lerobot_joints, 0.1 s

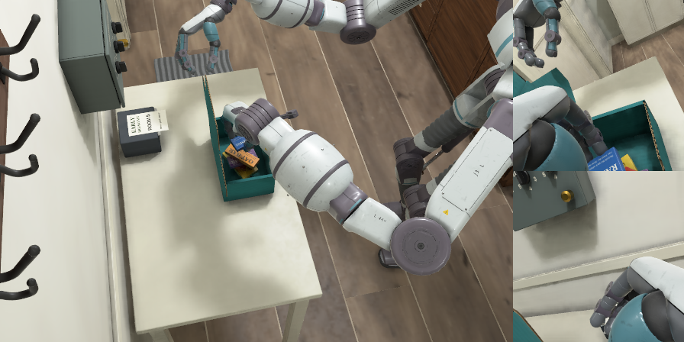R joints 48 14 -7 97 55 -73 31, 790 -75 238, -5 78 -62, 100 6 0, 28, tips 22 33 153, 30 82 155, 6 83 154. L joints 70 45 -60 103 73 -59 -15, 688 99 135, 1 -1 -100, -47 88 -1, 34, tips 21 -27 153, 30 -81 154, 6 -82 155. Torso joints 509. Base. Camera 713 953 1331, -4 -53 -85, -100 6 1
{"right_j1.pos": 47.6, "right_j2.pos": 14.5, "right_j3.pos": -7.2, "right_j4.pos": 96.5, "right_j5.pos": 54.6, "right_j6.pos": -72.9, "right_j7.pos": 30.8, "right_grip.pos": 24, "right_thumb_x.pos": 21.5, "right_thumb_y.pos": 33.4, "right_thumb_z.pos": 153.2, "right_index_x.pos": 29.8, "right_index_y.pos": 81.8, "right_index_z.pos": 154.8, "right_middle_x.pos": 5.7, "right_middle_y.pos": 82.6, "right_middle_z.pos": 154.0, "left_j1.pos": 70.0, "left_j2.pos": 44.8, "left_j3.pos": -60.1, "left_j4.pos": 102.7, "left_j5.pos": 73.0, "left_j6.pos": -59.4, "left_j7.pos": -14.8, "left_grip.pos": 29, "left_thumb_x.pos": 21.4, "left_thumb_y.pos": -26.8, "left_thumb_z.pos": 153.3, "left_index_x.pos": 30.4, "left_index_y.pos": -81.1, "left_index_z.pos": 154.3, "left_middle_x.pos": 5.8, "left_middle_y.pos": -81.8, "left_middle_z.pos": 154.5, "t1.pos": 509.1, "forward.pos": 0.0, "left.pos": 0.0, "turn_left.pos": 0.0}

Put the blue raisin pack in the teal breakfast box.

{"right_j1.pos": 47.6, "right_j2.pos": 14.5, "right_j3.pos": -7.2, "right_j4.pos": 96.5, "right_j5.pos": 54.6, "right_j6.pos": -72.9, "right_j7.pos": 30.8, "right_grip.pos": 24, "right_thumb_x.pos": 21.5, "right_thumb_y.pos": 33.4, "right_thumb_z.pos": 153.3, "right_index_x.pos": 29.8, "right_index_y.pos": 82.0, "right_index_z.pos": 154.8, "right_middle_x.pos": 5.7, "right_middle_y.pos": 82.6, "right_middle_z.pos": 154.0, "left_j1.pos": 69.7, "left_j2.pos": 44.7, "left_j3.pos": -60.1, "left_j4.pos": 102.5, "left_j5.pos": 72.8, "left_j6.pos": -59.0, "left_j7.pos": -15.1, "left_grip.pos": 17, "left_thumb_x.pos": 23.3, "left_thumb_y.pos": -51.6, "left_thumb_z.pos": 147.4, "left_index_x.pos": 29.8, "left_index_y.pos": -66.1, "left_index_z.pos": 149.9, "left_middle_x.pos": 6.0, "left_middle_y.pos": -74.0, "left_middle_z.pos": 151.9, "t1.pos": 509.1, "forward.pos": 0.0, "left.pos": -0.2, "turn_left.pos": 0.0}
